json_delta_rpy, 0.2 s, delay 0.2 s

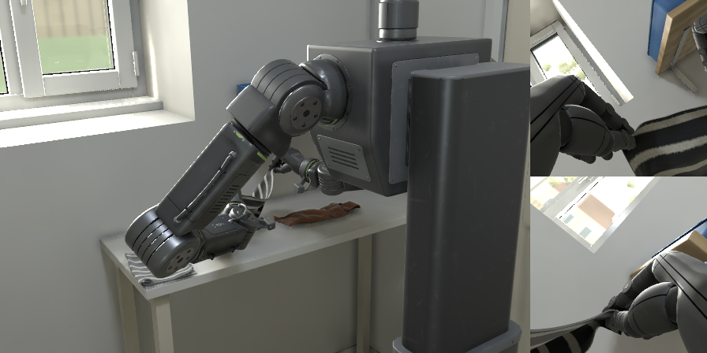R 610 -99 995, 84 17 -52, 51 11 85, 0, tips 10 36 104, 17 40 105, 1 40 107, -10 38 102, -23 40 92. L 513 88 977, 83 -30 -46, -44 16 -89, 0, tips 14 -36 105, 18 -42 106, 6 -40 106, -11 -38 102, -23 -39 92. Base. Camera -655 707 1420, 82 -50 -29, -53 -85 -3

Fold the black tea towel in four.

{"right": {"position": {"x": -10.2, "y": 0.2, "z": 15.9}, "rotation": {"roll": 0.2, "pitch": -0.9, "yaw": -0.4}}, "left": {"position": {"x": 4.3, "y": 7.6, "z": 19.2}, "rotation": {"roll": -0.2, "pitch": -0.2, "yaw": -2.3}}}
